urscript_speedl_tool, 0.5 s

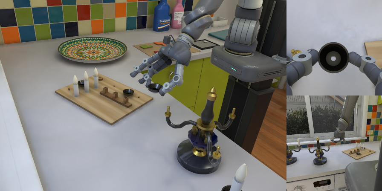R 69 409 779, -51 73 -46, -66 2 75, 47, tips 0 -38 176, 30 95 176, 0 33 177, -30 97 176. Camera 609, 3 50 86, 100 -5 0

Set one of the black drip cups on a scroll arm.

speedl(in_tool([0.032, -0.144, 0.006, 0.18, 0.00, -0.19]), a=5)
rq_move(201)
set_thumb([0.000, 0.000, 0.000])
set_index([0.000, 0.000, 0.000])
set_middle([0.000, 0.000, 0.000])
set_ring([0.000, 0.000, 0.000])
